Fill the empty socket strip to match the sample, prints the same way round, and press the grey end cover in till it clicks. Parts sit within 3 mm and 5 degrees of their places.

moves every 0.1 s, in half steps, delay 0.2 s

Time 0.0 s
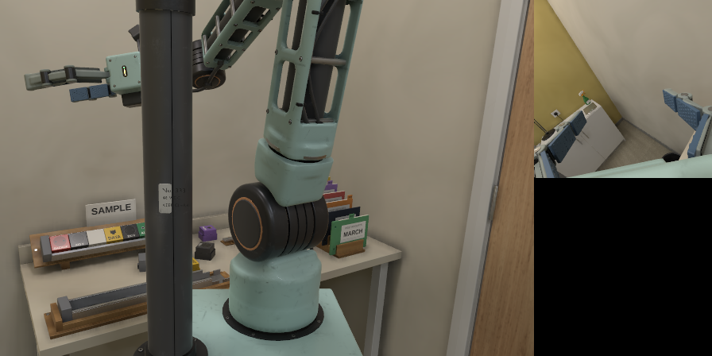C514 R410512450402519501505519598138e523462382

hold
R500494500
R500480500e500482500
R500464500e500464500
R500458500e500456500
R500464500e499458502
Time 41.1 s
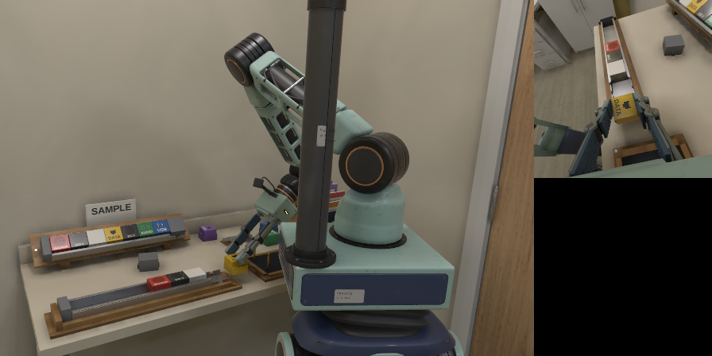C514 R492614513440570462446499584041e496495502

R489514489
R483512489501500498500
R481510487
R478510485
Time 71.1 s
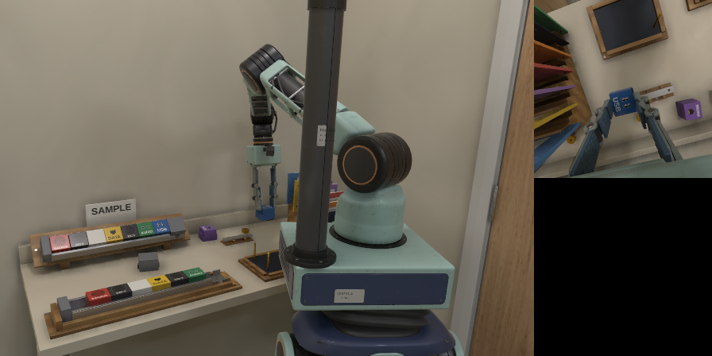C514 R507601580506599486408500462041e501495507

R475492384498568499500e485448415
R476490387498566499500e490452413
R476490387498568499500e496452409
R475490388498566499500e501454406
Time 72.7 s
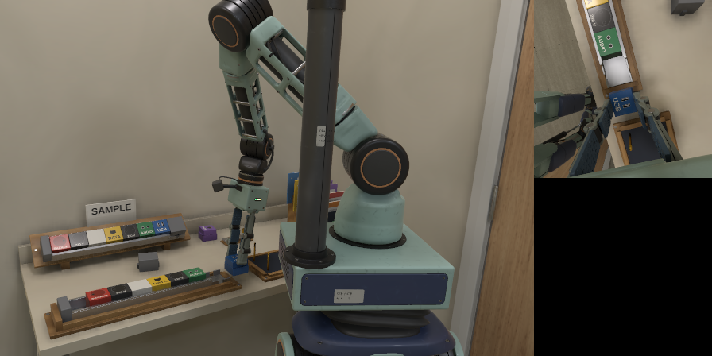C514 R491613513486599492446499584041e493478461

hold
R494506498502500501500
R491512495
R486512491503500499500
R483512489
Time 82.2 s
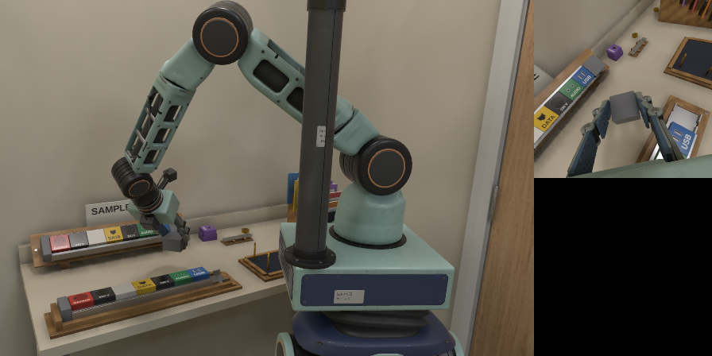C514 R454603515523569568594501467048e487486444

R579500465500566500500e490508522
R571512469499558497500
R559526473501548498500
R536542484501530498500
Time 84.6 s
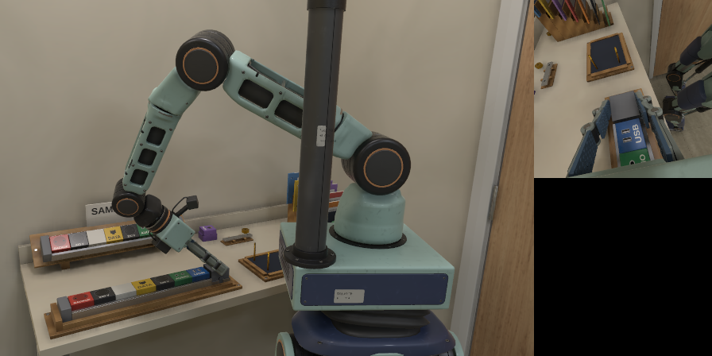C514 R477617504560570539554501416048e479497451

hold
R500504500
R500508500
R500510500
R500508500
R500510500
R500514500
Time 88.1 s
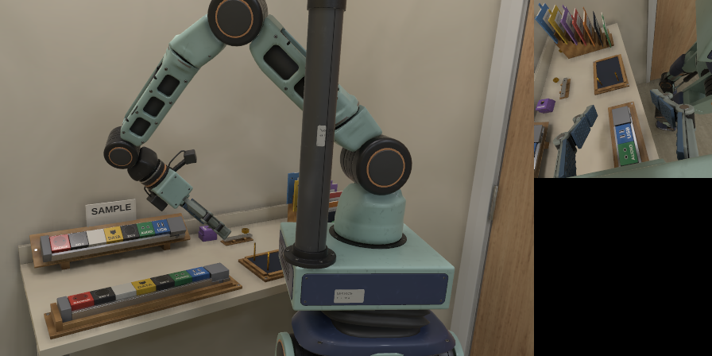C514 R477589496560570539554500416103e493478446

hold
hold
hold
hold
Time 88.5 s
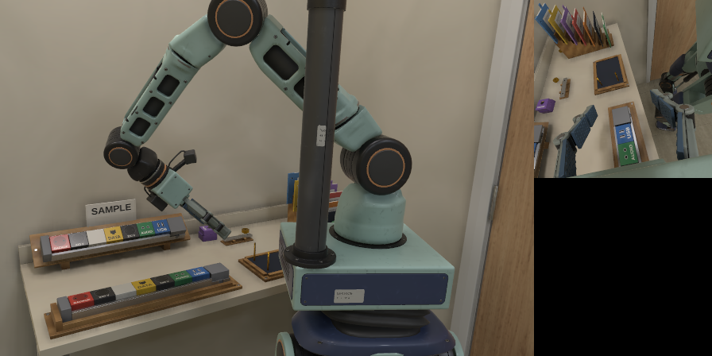C514 R477589496560570539554500416103e493478446

hold
hold
hold
hold
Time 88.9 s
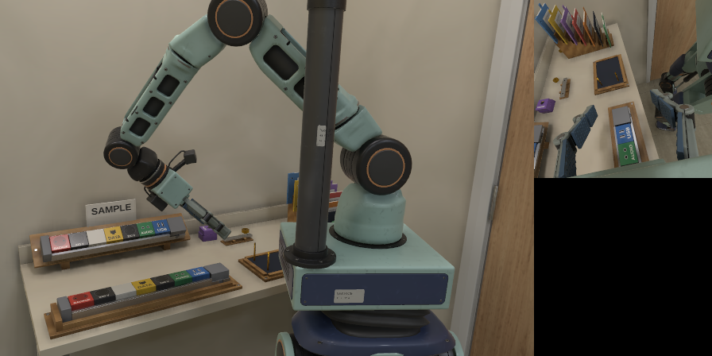C514 R477589496560570539554500416103e493478446

done
